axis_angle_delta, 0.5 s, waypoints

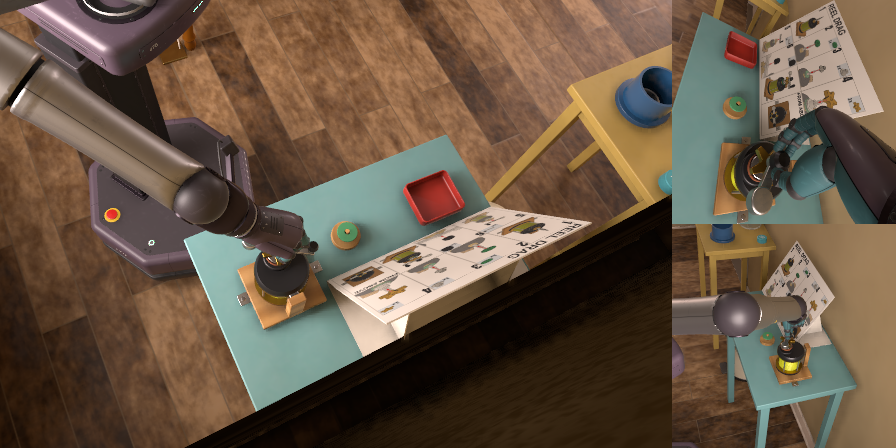R 524 -171 1000, -1 -2 -100, 84 54 -2, 18, tips 13 30 124, 23 62 124, 5 64 125, -10 43 56, -22 42 51. Base. Camera 686 -430 1891, -10 36 -93, 83 55 12

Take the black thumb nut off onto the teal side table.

position: 0.0 -0.4 0.1; rotation: 0.02 0.00 1.00 70.2; gripper: 0.3; thumb: 0.2 1.3 -0.4; index: -0.1 -0.4 -0.1; middle: 0.0 -0.7 -0.2; ring: 0.0 0.0 0.0; little: 0.0 0.0 0.0
base: 0.0 0.0 0.0
